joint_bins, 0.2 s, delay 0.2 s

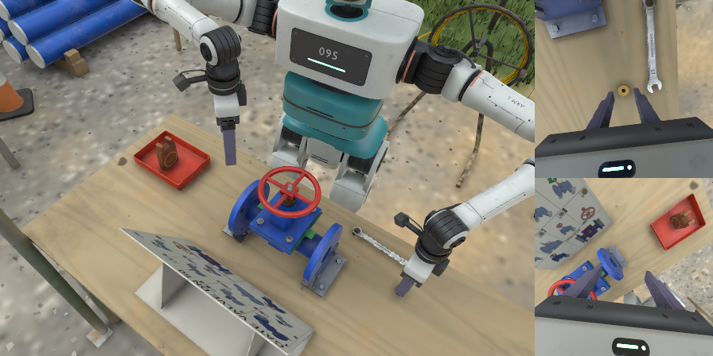R joints 119 34 -100 105 -66 90 120, 411 -121 294, 1 0 -100, -77 -64 -1, 100. L joints 94 73 -115 108 -95 70 116, 397 386 55, 0 0 -100, -99 17 0, 46. Torso joints 355. Base. Camera 931 265 962, -55 -29 -78, -50 87 3

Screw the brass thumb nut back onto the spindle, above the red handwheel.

129 155 125 138 122 134 113 198 130 128 125 128 128 127 128 91 128 128 128 128
